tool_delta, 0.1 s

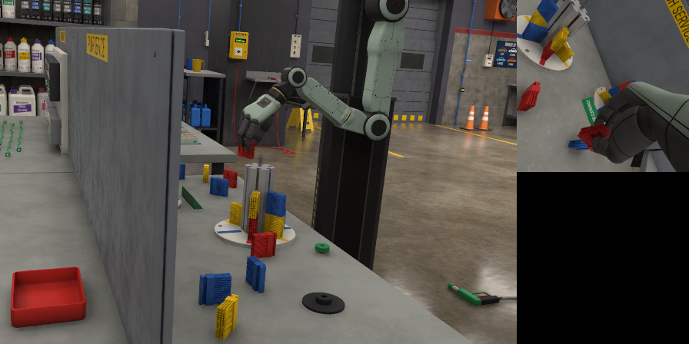R -4 318 1767, -27 94 22, -64 -1 -77, 14, tips 20 40 148, 31 73 150, 9 72 150, -13 51 68. Base. Camera 510, 2 23 97, 100 -7 0

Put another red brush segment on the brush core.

R536497460494501483486t501518494i499492497m499490496r500500500 B500500500
